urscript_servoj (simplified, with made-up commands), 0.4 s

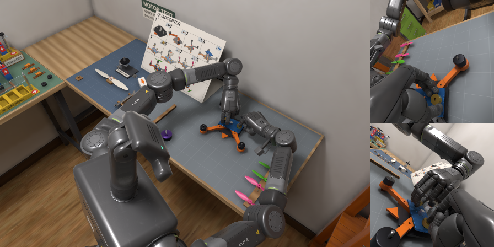R joints 78 4 -55 47 119 -60 -71, 608 127 46, 0 61 -79, -1 79 61, 0, tips 21 44 80, 17 51 125, 6 43 74, -10 40 66, -22 39 60. L joints 102 26 -91 44 127 -103 -104, 577 200 45, 0 0 -100, 60 80 0, 21, tips 17 -28 125, 24 -63 125, 6 -65 125, -10 -42 59, -22 -41 54. Torso joints 189. Base. Camera -11 -362 935, 37 54 -76, 82 -57 0
right: servoj([1.3687, 0.0682, -0.9674, 0.8230, 2.0835, -1.0545, -1.2442])
right: rq_move(255)
right: set_thumb([0.021, 0.044, 0.080])
right: set_index([0.017, 0.051, 0.125])
right: set_middle([0.006, 0.043, 0.074])
right: set_ring([-0.010, 0.040, 0.066])
right: set_little([-0.022, 0.039, 0.060])
left: servoj([1.7770, 0.4536, -1.5850, 0.7600, 2.2245, -1.8003, -1.8208])
left: rq_move(200)
left: set_thumb([0.017, -0.028, 0.125])
left: set_index([0.024, -0.063, 0.125])
left: set_middle([0.006, -0.065, 0.125])
left: set_ring([-0.010, -0.042, 0.059])
left: set_little([-0.022, -0.041, 0.054])
set_torso([0.189])
set_base([0.000, 0.000, 0.0000])

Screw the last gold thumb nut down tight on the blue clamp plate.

right: servoj([1.3612, 0.0547, -0.9764, 0.7971, 2.0736, -1.0553, -1.2598])
right: set_thumb([0.021, 0.045, 0.080])
right: set_index([0.016, 0.053, 0.125])
right: set_middle([0.006, 0.044, 0.074])
right: set_ring([-0.010, 0.040, 0.067])
right: set_little([-0.022, 0.038, 0.060])
left: servoj([1.8347, 0.8101, -1.6568, 1.3618, 2.1106, -1.1122, -0.8346])
left: rq_move(187)
left: set_thumb([0.016, -0.026, 0.124])
left: set_index([0.024, -0.066, 0.125])
left: set_middle([0.006, -0.067, 0.125])
left: set_ring([-0.010, -0.040, 0.061])
left: set_little([-0.022, -0.040, 0.055])
set_torso([0.188])
set_base([0.000, 0.000, 0.0004])
